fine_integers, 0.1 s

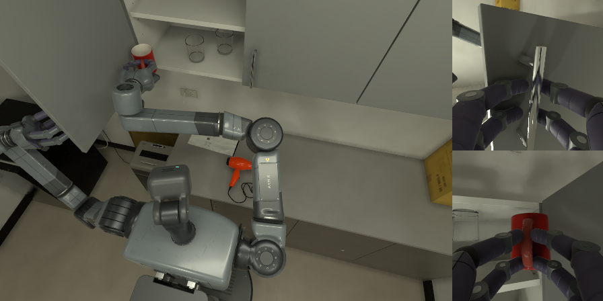R 589 341 1643, 88 30 -36, -32 95 0, 8, tips 22 -14 175, 22 13 175, -22 15 175, -22 -13 176. L 294 485 1632, 49 -87 11, 87 49 -4, 11, tips 22 22 174, 22 -8 173, -22 -15 173, -22 13 173. Camera -90 -166 2297, 51 14 -85, 24 -97 -2
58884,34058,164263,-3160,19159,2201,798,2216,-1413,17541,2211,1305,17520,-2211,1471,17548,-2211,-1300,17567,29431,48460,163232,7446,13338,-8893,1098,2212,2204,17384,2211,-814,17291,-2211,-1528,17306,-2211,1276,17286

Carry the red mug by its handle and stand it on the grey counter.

57493,34139,164378,-3146,19144,2193,0,2205,90,16884,2211,-779,16514,-2211,-816,16490,-2211,975,16462,29474,48425,163232,7442,13345,-8887,0,2212,-448,16149,2211,2561,15192,-2211,1950,15307,-2211,-2142,15288
